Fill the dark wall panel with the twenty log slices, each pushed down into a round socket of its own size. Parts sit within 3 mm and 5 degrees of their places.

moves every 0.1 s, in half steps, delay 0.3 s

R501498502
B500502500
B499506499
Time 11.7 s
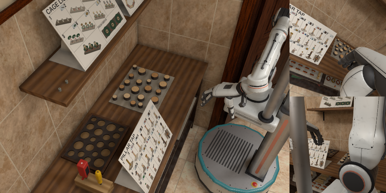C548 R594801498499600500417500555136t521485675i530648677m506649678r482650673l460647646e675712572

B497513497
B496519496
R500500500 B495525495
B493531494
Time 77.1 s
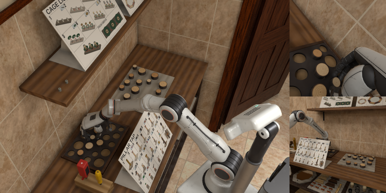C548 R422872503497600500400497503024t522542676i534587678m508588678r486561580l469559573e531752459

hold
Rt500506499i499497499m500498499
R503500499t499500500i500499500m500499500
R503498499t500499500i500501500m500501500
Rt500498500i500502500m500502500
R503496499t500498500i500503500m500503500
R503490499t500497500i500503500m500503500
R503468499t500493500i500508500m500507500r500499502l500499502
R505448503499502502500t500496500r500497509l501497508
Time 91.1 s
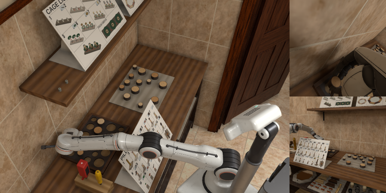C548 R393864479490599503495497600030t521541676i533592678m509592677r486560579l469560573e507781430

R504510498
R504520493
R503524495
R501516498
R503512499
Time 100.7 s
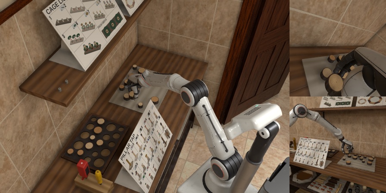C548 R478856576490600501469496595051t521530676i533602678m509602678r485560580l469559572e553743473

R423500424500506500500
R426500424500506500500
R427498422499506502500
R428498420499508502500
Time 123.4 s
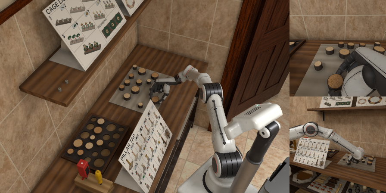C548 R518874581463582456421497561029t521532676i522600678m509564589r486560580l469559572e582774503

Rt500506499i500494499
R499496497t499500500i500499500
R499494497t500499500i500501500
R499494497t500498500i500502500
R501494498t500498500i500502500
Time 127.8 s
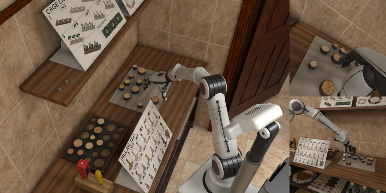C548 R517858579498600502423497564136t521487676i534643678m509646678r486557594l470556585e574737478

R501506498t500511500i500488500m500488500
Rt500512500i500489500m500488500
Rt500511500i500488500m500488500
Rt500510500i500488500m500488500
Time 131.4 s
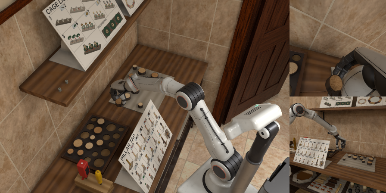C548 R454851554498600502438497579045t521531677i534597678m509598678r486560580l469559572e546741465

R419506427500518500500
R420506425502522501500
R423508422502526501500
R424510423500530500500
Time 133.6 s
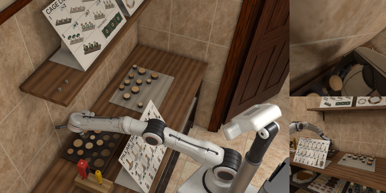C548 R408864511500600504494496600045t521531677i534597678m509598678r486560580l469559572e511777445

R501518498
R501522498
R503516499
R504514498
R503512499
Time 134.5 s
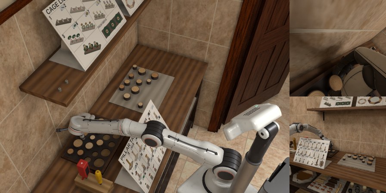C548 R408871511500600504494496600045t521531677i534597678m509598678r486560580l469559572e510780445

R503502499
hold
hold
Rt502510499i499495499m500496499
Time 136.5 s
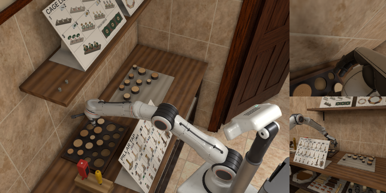C548 R423859530499600504475496597056t521528677i534605679m509605678r486557589l470554581e522759452

R571496584500478500500r500500503l500501502
R570496583500480500500
R568496582501480503500
R568498582501478503500
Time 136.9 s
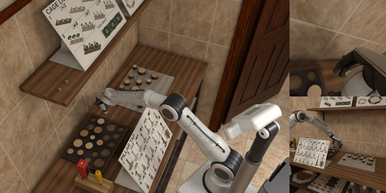C548 R437859548499600503459497591055t521528677i534605679m509605678r486557593l470555583e531752461

R567498579499478502500
R566500578499480502500
R562500576501480503500
R559506571501482503500
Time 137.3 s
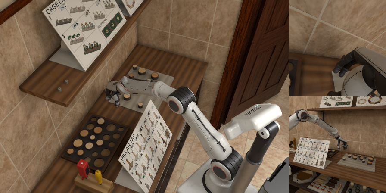C548 R454859568499600503443497582055t521528677i534605679m509605678r486557594l470555584e542752473

R555512566499482502500
R543520551499484502500
R527526532502488501500
R513520513502494501500
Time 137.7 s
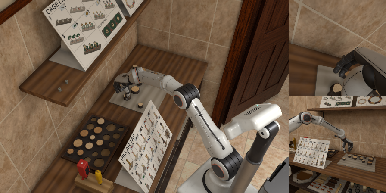C548 R466860584498600502432497574055t521528677i534605679m509605678r486557594l470555584e549758482

hold
hold
hold
hold
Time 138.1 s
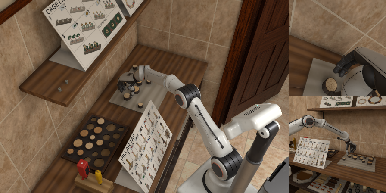C548 R470865589498600502428497569055t521528677i534605679m509605678r486557594l470555584e550762486

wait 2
R501498496
hold
R499498497
hold
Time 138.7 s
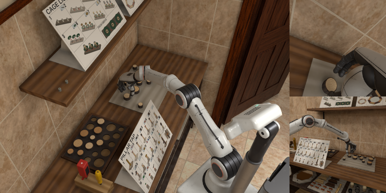C548 R470865588498600502428497570055t521528677i534605679m509605678r486557594l470555584e550762486

hold
R501522498t500504500i500494500m500496500
R501542498t500505500i500493500m500495500
R501538498t500505500i500493499m500495500
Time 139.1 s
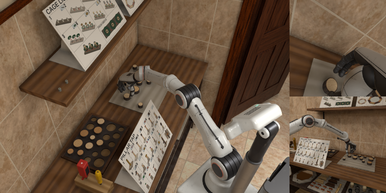C548 R470865588498600502428497570055t521528677i534605679m509605678r486557594l470555584e550762486

R501514498t500504500i500493499m500495500
Rt500504500i500494500m500495500
Rt500499500i499500500m500495500
Rt500502500i499500500m500499500
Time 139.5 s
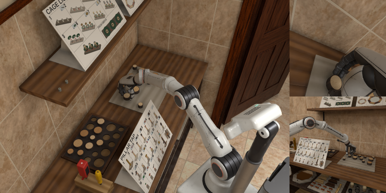C548 R470871588498600502428497570044t521533677i534597678m509599678r486557594l470555584e549765487

Rt500507499i499498499m500498499r500500498l500500499
R503496499t501513498i500494499m500497499r500500496l501501496
R503474499m500496498
R499452497t501509498i500495499r500500496l501501496
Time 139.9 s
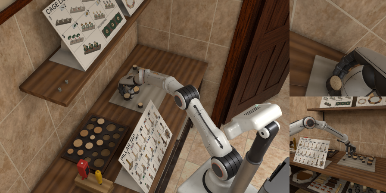C548 R470871588498600502428497570042t521533677i533596678m509597678r486557594l470555584e549765487

R490440486500506500500r499500496l501501497
R477450470500512500500t501510498r499500496l501501497
R457460449500518500500i499495499r500501496l500501497
R442474432499522497500t501512498i499494499m500495499r500501496l500501497
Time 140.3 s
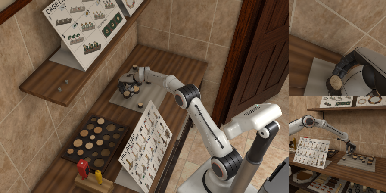C548 R469864587497600502430496571040t521534677i534595678m509596678r486557588l470557579e550760485

R433486424499522497500i499494498r500501496l500501497
R431494423501522498500r500501496l500501497
R431496423501522498500l500501497
R430496422501522498500t501512497r499502498
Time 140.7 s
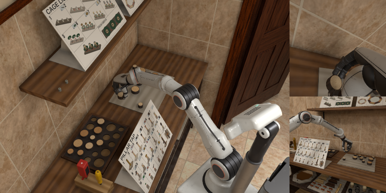C548 R459858576497600502439497579040t521535677i534596678m509596678r486558584l470558576e546754478

R431498423501522498500
R431498423501520498500
R431500423501520498500r500502499
R430500422501522498500
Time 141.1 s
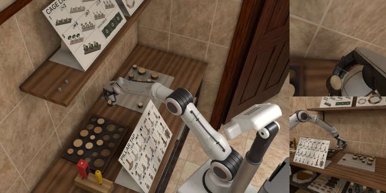C548 R444857559498600503454496588040t521535677i534595678m509596678r486559581l469559573e538752469

R431502423499522497500
R433502424498520499500
R441510429500518500500
R447518438500516500500
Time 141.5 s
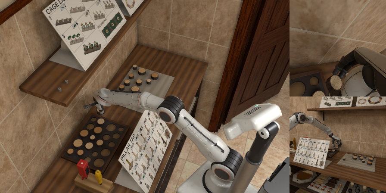C548 R429857543499600504469496595040t521535676i534596678m509596678r486561580l469559572e528756460

R464524457500514500500
R482526476500510500500
R496516492
R499504497
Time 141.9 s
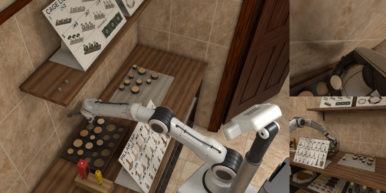C548 R415861528500600504484496599040t521535676i534596678m509596678r486561580l469559572e517769453

hold
hold
hold
hold
R504496501
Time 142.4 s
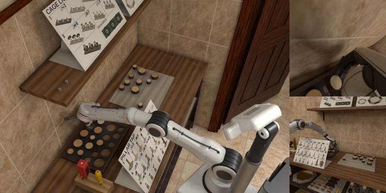C548 R414864527500600504485496599040t521535676i534596678m509596678r486561580l469559572e516772452

R505496503
hold
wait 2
R504510498
R504522498
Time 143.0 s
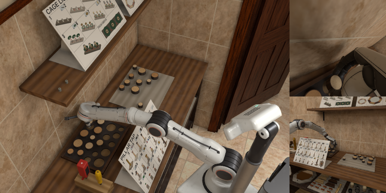C548 R414864527500600503485496599040t521535676i534596678m509596678r486561580l469559572e516771452

R504526498
R503516499
R503512499
R503512499
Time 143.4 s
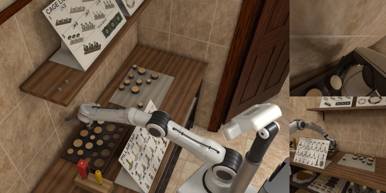C548 R414867527500600503485497599040t521535676i534596678m509596678r486561580l469559572e515773453

R503514499
R503512499
R503506499
hold
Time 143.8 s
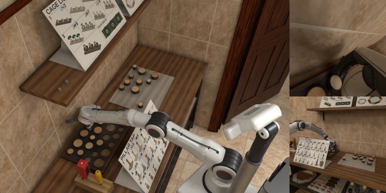C548 R414870527500600503485497599040t521535676i534596678m509596678r486561580l469559572e515774453

hold
Rt501506499i499497500m500497499
R503500499t501500500i500500501m500499500
Rt500499500i500501500m500501500
R503498499t500499500i500502499m500502500
R503496499t500498500i500502499m500502500
R503490499
R503470499m500501500
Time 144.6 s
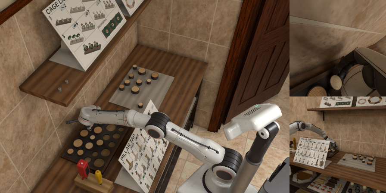C548 R414872527500600503485497599043t521533676i534597678m509597678r486561580l469559572e515775453

R506448502500498500500t500501500i500501500m500502500r500499502l500499502
R517440514500488500500t500501500i500502500r500500505l501497508
R533446529500480500500r500498505l500499506
R553454550500472500500i500501501r500497509l500499504
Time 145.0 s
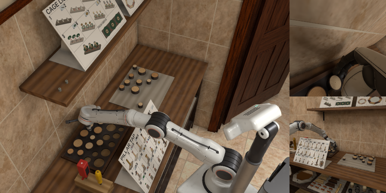C548 R414869527500600503485497599046t521532676i534598677m509599678r486561580l469559572e515774453

R568460567499466502500l501498504
R575470579497464501500r500499507l502498504
R575478579497466501500r500500503l501499504
R571484574499466502500r500500503
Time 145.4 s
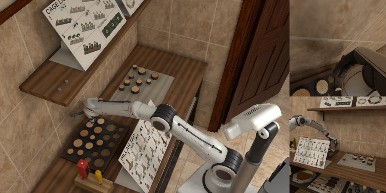C548 R422857535500600504468496595047t521533676i534600678m509601678r486558588l469557579e526756457

R566488566499468502500l500500502
R562492558499472502500
R561496553499474502500
R557496548499474502500
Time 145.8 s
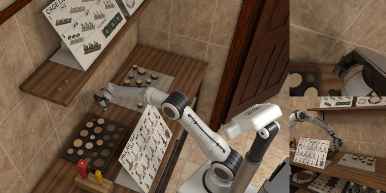C548 R437853551499600503445497583047t521533676i534600678m509601678r486557593l470555583e537750465

R558498543499474502500
R559502537499474502500
R561504534499474502500
R568504528498474503500
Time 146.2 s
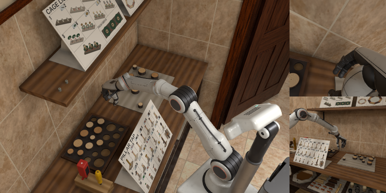C548 R450852562499600503429497570047t521533676i534600678m509601678r486557594l470555584e544748472

R574506526498472503500
R583510520499468502500
R593514512499466502500
R595518501497466501500
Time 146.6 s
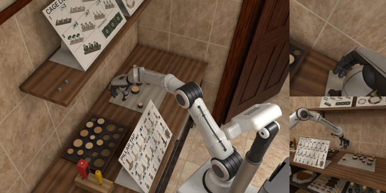C548 R464854569498600502416497555047t521533676i534600678m509601678r486557594l470555584e552748478

R589520492497468501500
R574522487497474501500
R555518486497482501500
R534514489496488499500
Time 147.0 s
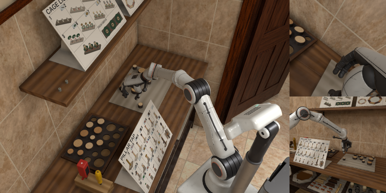C548 R481856572497600503406496535047t521533676i534600678m509601678r486557594l470555584e559747481

hold
R502502497
hold
hold
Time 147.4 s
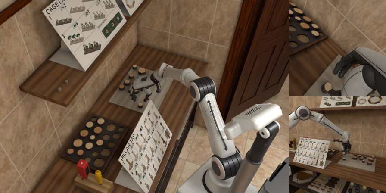C548 R493860570496600502402496520047t521533676i534600678m509601678r486557594l470555584e565747484

hold
hold
R499500494
hold
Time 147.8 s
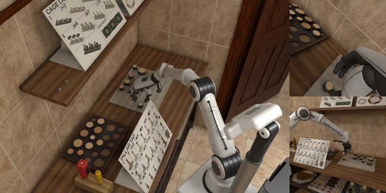C548 R493861569497600500402497520047t521533676i534600678m509601678r486557594l470555584e565748484

R499498497
hold
hold
hold
hold
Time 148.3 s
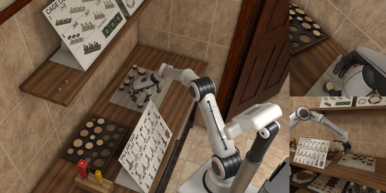C548 R493861569497600500402497520047t521533676i534600678m509601678r486557594l470555584e565748484

B500499501
R502498497 B501498502
R505498496500502500500 B501497502
B501496502
R505498496 B501495503
R503498495502502501500 B501494504
R503498495 B501493505
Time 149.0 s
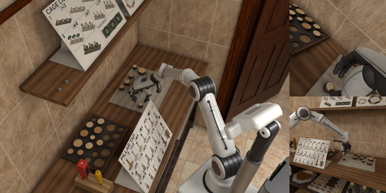C548 R493861569497600500402497520047t521533676i534600678m509601678r486557594l470555584e565747485

R505498493500502500500 B502493506
R507498493 B502492506
R506498495500502500500 B502491506
R506498495500504500500 B502491507
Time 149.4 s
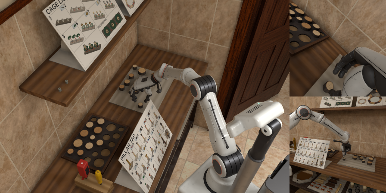C548 R493861569496600501402496520047t521533676i534600678m509601678r486557594l470555584e566746485

R506498492500504500500 B503490508
R506498492 B503489508
R508498493500504500500 B503488508
R509498492 B503488509
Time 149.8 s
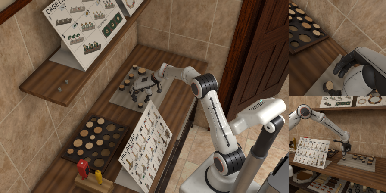C548 R493861569496600501402496520047t521533676i534600678m509601678r486557594l470555584e567745487

R507498490500504500500 B503487510
R509498492501504498500 B503487510
R510498490500504500500 B503486510
R509498489500504500500 B504486510
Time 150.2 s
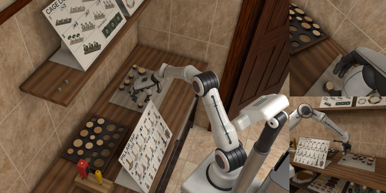C548 R493861569496600500402496520047t521533676i534600678m509601678r486557594l470555584e568743489

R510498490500504500500 B504485511
R508498491500504500500 B504485512
R510498490500504500500 B503485512
R509498489500504500500 B504484511
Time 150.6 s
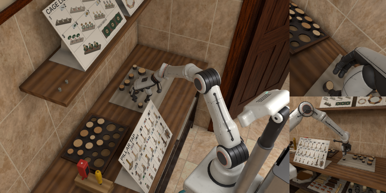C548 R494861569497600501402496521047t521533676i534600678m509601678r486557594l470555584e571740492

R509498489500504500500 B504484511
R509498489500506500500 B504483512
R511498488500506500500 B504483513
R511498488500504500500 B504484513
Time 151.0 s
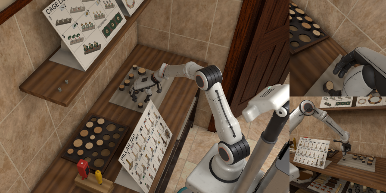C548 R494861569496600501402496520047t521533676i534600678m509601678r486557594l470555584e573738495

R510500490500504500500 B504484512
R510498490500504500500 B504483512
R511498488500506500500 B504483513
R511498489500506500500 B504483513
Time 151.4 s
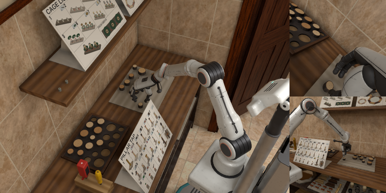C548 R494861569496600501402496520047t521533676i534600678m509601678r486557594l470555584e575736498

R510498487501504499500 B505483512
R510498490501504499500 B505483512
R510500490499504499500 B504484512
R510498490499504499500 B504484512
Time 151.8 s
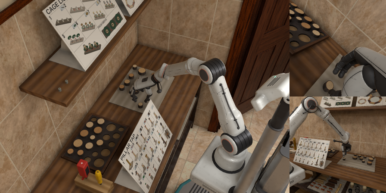C548 R494861569496600501402496521047t521533676i534600678m509601678r486557594l470555584e577733501

R510496490500506500500 B504484512
R509498489 B504484512
R509500489500504500500 B503485511
R509498489500504500500 B503485511
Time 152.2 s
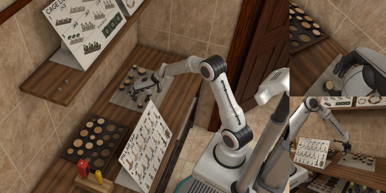C548 R494861569497600501402497520047t521533676i534600678m509601678r486557594l470555584e578732504

R511498491500504500500 B504485511
R509498492500504500500 B504486510
R508500491500504500500 B503487510
R508498491500504500500 B503487510
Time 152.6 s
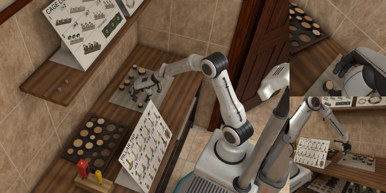C548 R494861569497600501402497520047t521533676i534600678m509601678r486557594l470555584e579730507

R509498492500504500500 B503487509
R508498494500504500500 B503488508
R507498492 B503489508
R507498492500502500500 B503490508
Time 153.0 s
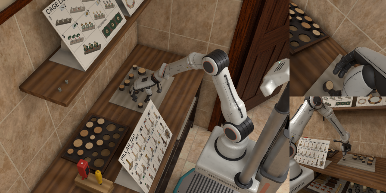C548 R494861569497600501402496521047t521533676i534600678m509601678r486557594l470555584e581729509

R507500492500502500500 B502491508
R506498495500504500500 B502491507
R506498495 B502492506
R506498495500502500500 B502493505
